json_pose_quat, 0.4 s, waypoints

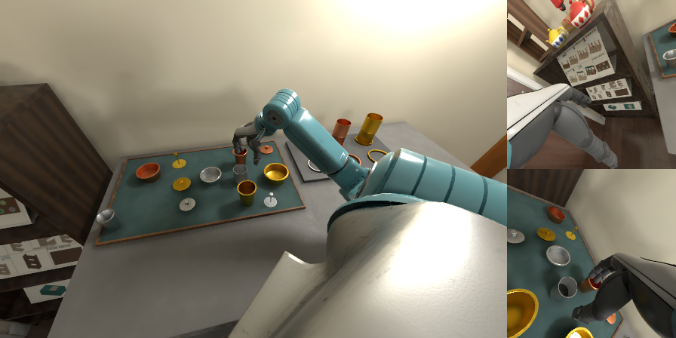R 441 -425 915, 0 -1 -100, 99 -14 0, 63, tips 16 7 125, 21 86 126, 4 86 125. L 516 257 1015, 0 0 -100, -100 0 0, 96, tips 15 12 123, 21 -106 124, 4 -106 125. Base. Head -52 45. Camera 133 -64 1329, 44 -55 -71, -79 -62 0
{"right": {"position": [0.441, -0.425, 0.915], "rotation": [0.004, 0.756, 0.655, -0.002], "gripper": 0.063, "thumb": [0.016, 0.007, 0.125], "index": [0.021, 0.086, 0.126], "middle": [0.004, 0.086, 0.125]}, "left": {"position": [0.516, 0.257, 1.015], "rotation": [0.000, -0.707, 0.707, 0.000], "gripper": 0.096, "thumb": [0.015, 0.012, 0.123], "index": [0.021, -0.106, 0.124], "middle": [0.004, -0.106, 0.125]}, "base": [0.000, 0.000, 0.000], "head": [-0.904, 0.787]}

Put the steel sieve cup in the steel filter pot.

{"right": {"position": [0.454, -0.398, 0.892], "rotation": [0.000, 0.738, 0.675, -0.002], "gripper": 0.064}, "head": [-0.903, 0.786]}
